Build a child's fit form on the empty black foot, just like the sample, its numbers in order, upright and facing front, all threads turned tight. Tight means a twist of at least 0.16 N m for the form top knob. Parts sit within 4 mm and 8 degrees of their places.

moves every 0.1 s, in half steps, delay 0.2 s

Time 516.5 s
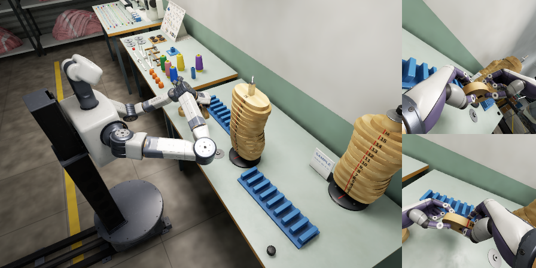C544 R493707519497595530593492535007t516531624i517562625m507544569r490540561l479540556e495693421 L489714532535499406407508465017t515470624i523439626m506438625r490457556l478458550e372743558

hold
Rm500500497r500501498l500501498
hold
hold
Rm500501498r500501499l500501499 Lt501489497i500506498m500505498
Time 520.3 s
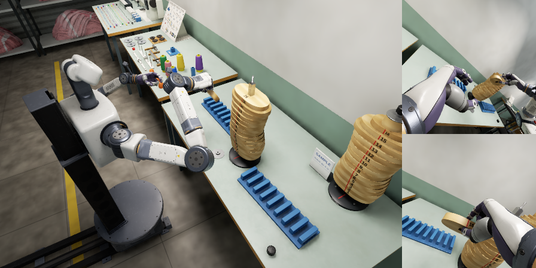C544 R503657492536582544576447537008t517531624i517562625m507545563r489543556l478542551e490677395 L422685554559500419420508441045t515483625i523424626m506423625r490460566l479461559e298726572

R536416457513502464500 L411496554499494498500e463538431
R541420458514502465500 L423498547499496498500
R547424459516502467500 L441498537499496498500
R551430458517500466500 L459500529
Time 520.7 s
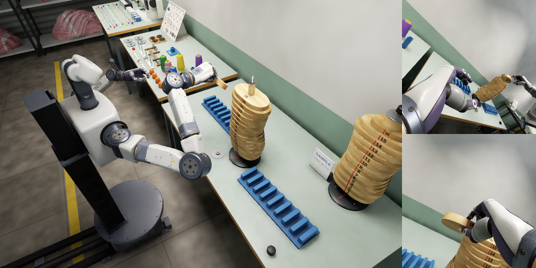C544 R510638483557565550559425531008t517531624i517562625m507545563r489543556l478542551e486676386 L403683564564500423423508437045t515483625i523424626m506423625r490460566l479461559e289732558

R556434458517500466500 L477500519
R559440458517500466500 L489500508
R564448459518500467500
R564460459520500469500
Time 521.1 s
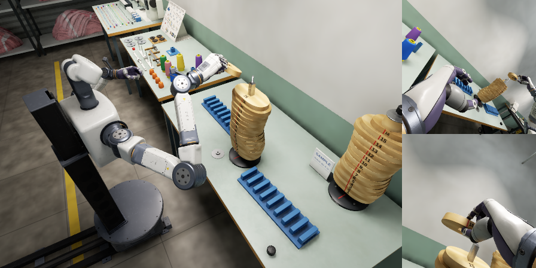C544 R522622474571543556538410521008t517531624i517562625m507545563r489543556l478542551e481678377 L395683569565499424424508435045t515483625i523424626m506423625r490460566l479461559e288734555

R562478463520498469500
R556500468518498470500
R544520476514498475500
R528538485509498481500
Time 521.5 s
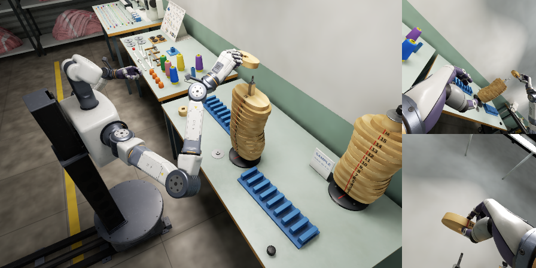C544 R536614465577518561516402508008t517531624i517562625m507545563r489543556l478542551e475680370 L395683569565499424424508435045t515483625i523424626m506423625r490460566l479461559e288735555

R514540492505498487500
R504530499
R500518500502500496500
hold
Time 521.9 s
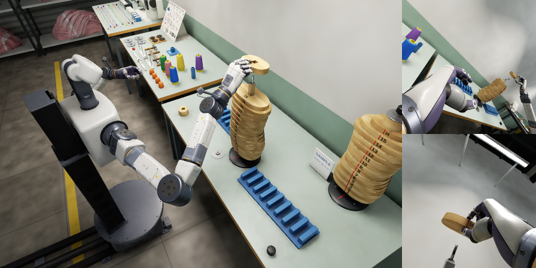C544 R542621463578505563504400503008t517531624i517562625m507545563r489543556l478542551e470678365 L395683569565499424424508435045t515483625i523424626m506423625r490460566l479461559e288735555

hold
R500498500
hold
hold
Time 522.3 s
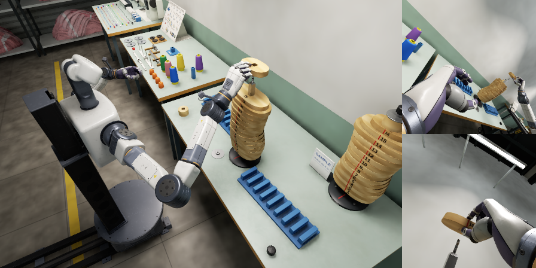C544 R541623463578503562503400502008t517531624i517562625m507545563r489543556l478542551e469678364 L395683569565499424424508435045t515483625i523424626m506423625r490460566l479461559e288735555

hold
hold
Rt504520493
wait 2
R497510500500502503500
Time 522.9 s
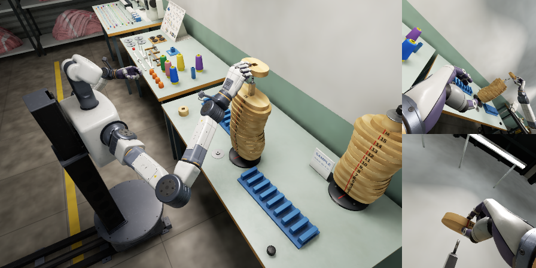C544 R542622463578503562503400502008t518531624i517562625m507545563r489543556l478542551e469678364 L395683569565499424424508435045t515483625i523424626m506423625r490460566l479461559e288735555

R496520498
R498528497500504503500
R499534498498504504500t500520493
R498536501
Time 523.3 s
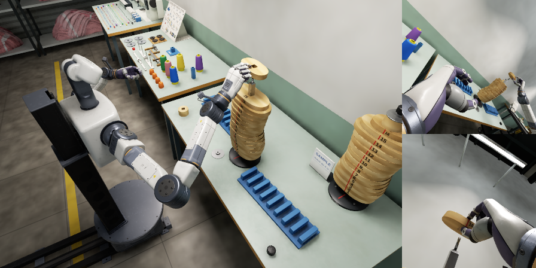C544 R541625462579505561504400502008t519531624i517562625m507545563r489543556l478542551e468677363 L395683569565499424424508435045t515483625i523424626m506423625r490460566l479461559e288735555

R500536500e493500490
R500536500
R499534498
R500532500 L500500500
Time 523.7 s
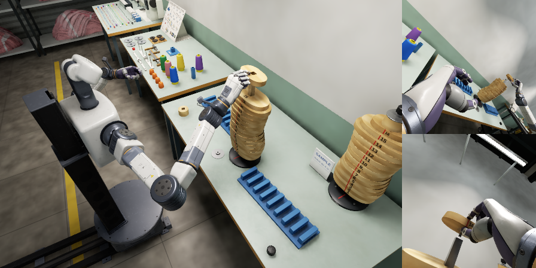C544 R541633462580506560506400503008t518531624i517562625m507545563r489543556l478542551e466676361 L395683569565499424424508435045t515483625i523424626m506423625r490460566l479461559e288735555

R500524500
R498516501
hold
hold
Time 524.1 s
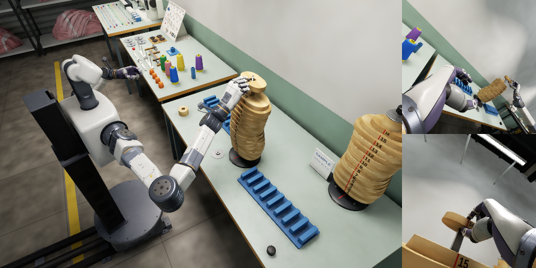C544 R541639462580506560506400503008t518531624i517562625m507545563r489543556l478542551e464675360 L395683569565499424424508435045t515483625i523424626m506423625r490460566l479461559e288735555

hold
hold
R500512500
R500524500
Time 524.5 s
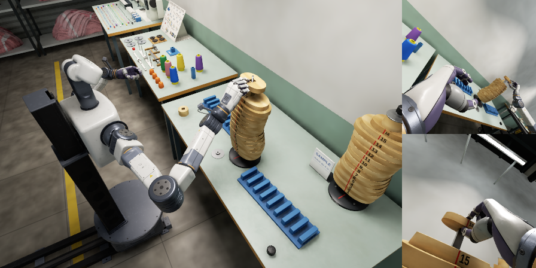C544 R541640462580506560506400503008t517531624i517562625m507545563r489543556l478542551e464675360 L395683569565499424424508435045t515483625i523424626m506423625r490460566l479461559e288735555

R500528500
R500526500
R500516500
hold
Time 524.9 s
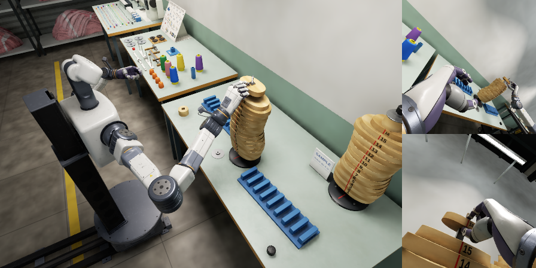C544 R541645462580506560506400503008t517531624i517562625m507545563r489543556l478542551e464675360 L395683569565499424424508435045t515483625i523424626m506423625r490460566l479461559e288735555

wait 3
R502500499500502500500
hold
hold
R501500502t501515495i501484495
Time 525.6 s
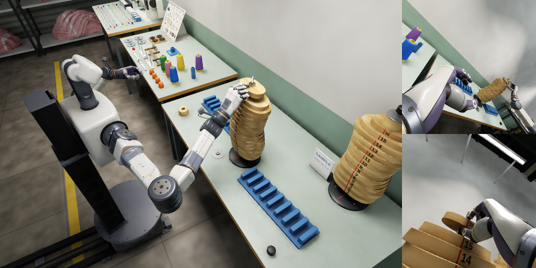C544 R541646462580506560506400503008t517531624i517562625m507545563r489543556l478542551e464675360 L395683569565499424424508435045t515483625i523424626m506423625r490460566l479461559e288735555

Rt500505499i500495499
Rt500499500i500501500
Rt500497500i501503500
Rt500496500i500504500
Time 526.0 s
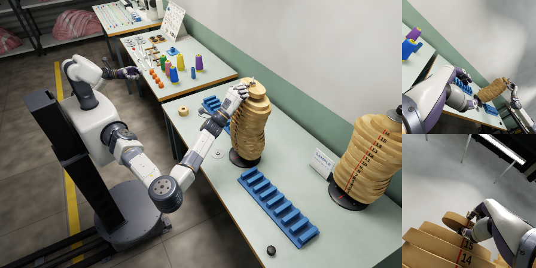C544 R541646462580506560506400503010t517529624i517563626m507545563r489543556l478542551e464675360 L395683569565499424424508435045t515483625i523424626m506423625r490460566l479461559e288735555

Ri500503500
hold
Rt500497500
Rt500496500
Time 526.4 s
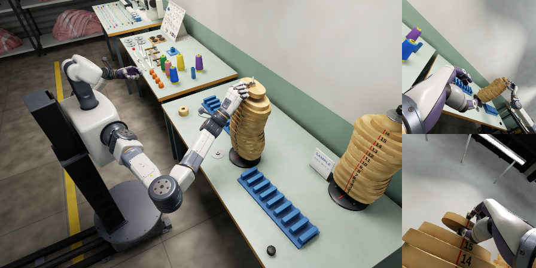C544 R541645462580506560506400503013t517528624i517567626m507545563r489543556l478542551e464675360 L395683570565499424424508435045t515483625i523424626m506423625r490460566l479461559e288735555

hold
R499504498t500495500
R491504494
R480504490t500494500
R472504488
R469500488497500500500
R467500489495500503500t500501501
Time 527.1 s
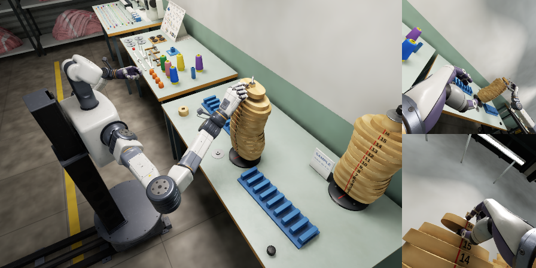C544 R538646461580507560506400503018t517523624i517567626m507545563r489543556l478542551e461673357 L395683569565499424424508435045t515483625i523424626m506423625r490460566l479461559e288735555

R468500493494498509500t499503501i499501500m500499505r500498503l500499501
R464504511490498517500m500499506r500498507l501497503
R459512532485496523500t498502500m500500506r500500505l501497504
R456522556481494528500i499501500m499500506r500500502l501499505
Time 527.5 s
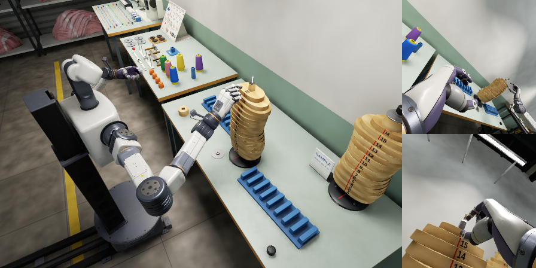C544 R532646459579512560511401506017t517524625i516567626m507544565r490541558l478541552e455668354 L395683569565499424424508435045t515483625i523424626m506423625r490460566l479461559e288735555

R458530572479492530500m499499505r500500502
R463536576480492527500l500500503
R468536572483494524500m500500502r500500502
R468538572483496524500r500500502l500500502e597622578
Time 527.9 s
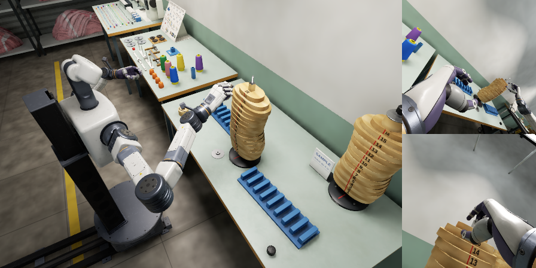C544 R522652472572536560530407521016t515525625i515569626m506543573r490541563l479539557e462669359 L395683569565499424424508435045t515483625i523424626m506423625r490460566l479461559e288735555

R467542575483496524500e599636611
R462544584482496523500r500500502e590606633
R457552587480498524500r500499501e573568637
R453552585482500523500e558546636
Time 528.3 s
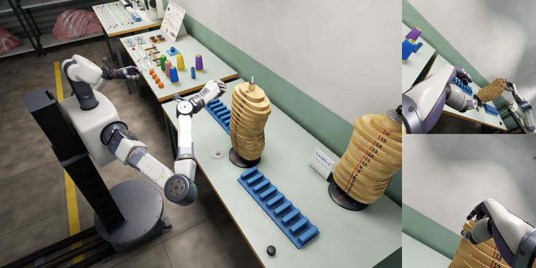C544 R515661487561555556545417533016t515525625i515569626m506543574r490541565l478539560e482694381 L395683569565499424424508435045t515483625i523424626m506423625r490460566l479461559e288735555

R452554584482502523500e545530632
R452556581483502522500
R451556579483504522500
R449558576482506520500
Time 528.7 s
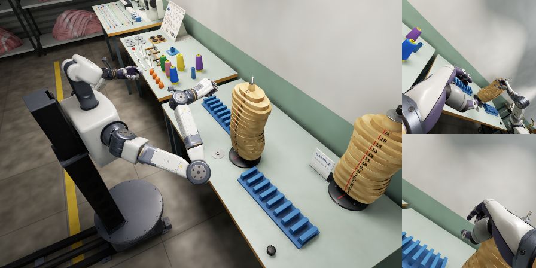C544 R504674505550572548558431543016t515525625i515569626m506543574r490540566l478539560e492701409 L395683569565499424424508435045t515483625i523424626m506423625r490460566l479461559e288735555

R447558574484506519500
R446560573484506519500
R446560573484508519500e485508606
R443560572484508519500e479508601
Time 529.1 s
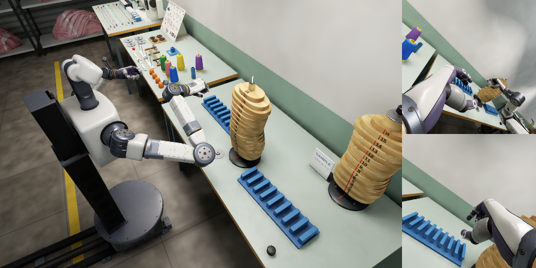C544 R493687521540584537569446548016t515525625i515569626m506543574r490540566l478539560e492705435 L395683569565499424424508435045t515483625i523424626m506423625r490460566l479461559e288735555

R443560572486506518500e471512594
R445562571486506518500e465516589
R447564570486506518500e460516582
R446564568486504518500e457516577
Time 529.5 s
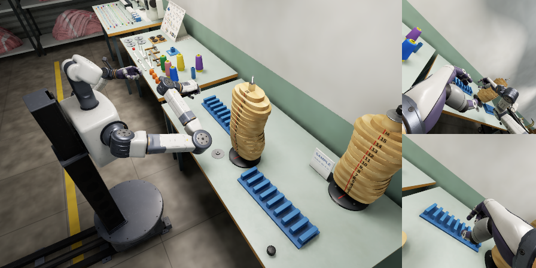C544 R480700537530592524578462549016t515525625i515569626m506543574r490540566l478539560e486707456 L395683569565499424424508435045t515483625i523424626m506423625r490460566l479461559e288735555

R446566568484504519500e464498567
R450568568485504520500e475476557
R455570564487504519500e482464547
R463572556487502519500e485468538
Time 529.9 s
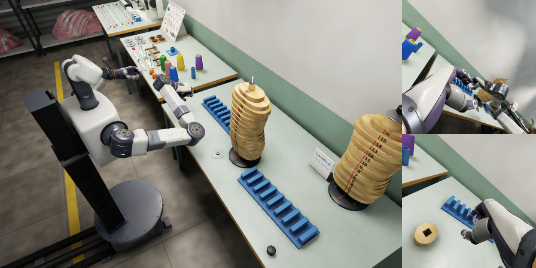C544 R468715552517598512584479550016t515525625i515569626m506543574r490540566l478539560e479707471 L395683569565499424424508435045t515483625i523424626m506423625r490460566l479461559e288735555

R473566541488502518500e490470527
R484554526492502516500e494480516
R494538512495500511500e496496508
R499524506497500507500
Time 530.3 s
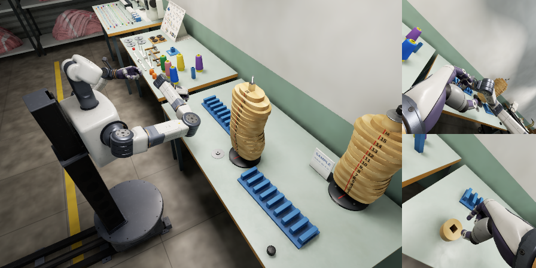C544 R460730562504600502587496549016t515525625i515569626m506543574r490540566l478539560e476701477 L395683570565499424424508435045t515483625i523424626m506423625r490460566l479461559e288735555

hold
R500502500
hold
R500500500
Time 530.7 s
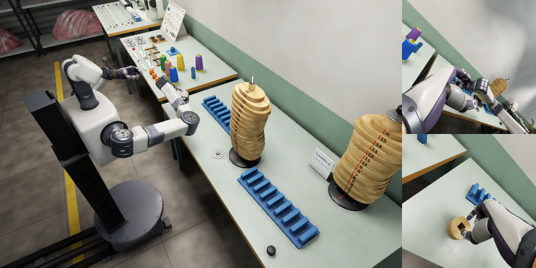C544 R460734563500600500587500549016t515525625i515569626m506543574r490540566l478539560e476702478 L395683570565499424424508435045t515483625i523424626m506423625r490460566l479461559e288735555

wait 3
Ri500501500
Rt500494501i500508501m500500508
Rt499481502i500520502m499508528
Rt500471500i504529499m498535545
Rt500471497i506523498m499556539
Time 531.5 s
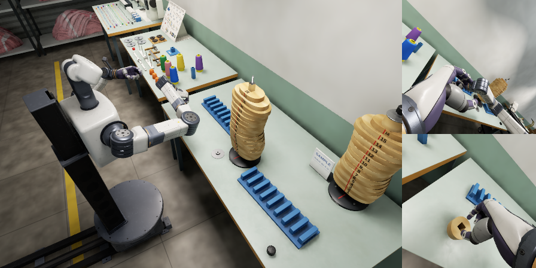C544 R460734563500600500587500549029t515518626i515579628m506544586r490540566l478539560e476702478 L395683569565499424424508435045t515483625i523424626m506423625r490460566l479461559e288735555

Rt500481497i505515497m501544521
Ri505508498m502526503
Ri503503499m502513499
hold
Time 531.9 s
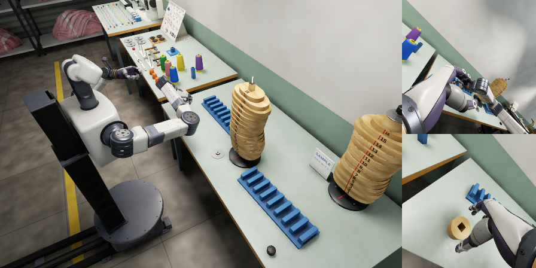C544 R460734563500600500587500549096t515489623i522604625m506598626r490540566l478539560e476702478 L395683569565499424424508435045t515483625i523424626m506423625r490460566l479461559e288735555

Rm500504500
Rt500509501i500492501m500494500
Rm500494500
Rt500508501i500493500m500495500
